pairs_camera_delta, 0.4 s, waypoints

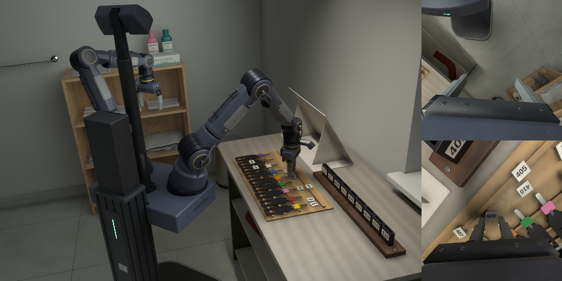R 352 136 1804, 8 90 43, -47 41 -78, 32. L -292 -170 2020, 8 90 42, -84 -17 52, 110. Base. Camera 955, -8 -90 -43

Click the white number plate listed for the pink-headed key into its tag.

R: position x=+1 y=+13 z=+6 rotation rx=-0.1 ry=+0.0 rz=-0.1 | L: position x=+0 y=+0 z=+0 rotation rx=+0.0 ry=+0.0 rz=+0.0 | base forward=+0 left=+0 turn_left=+0.0
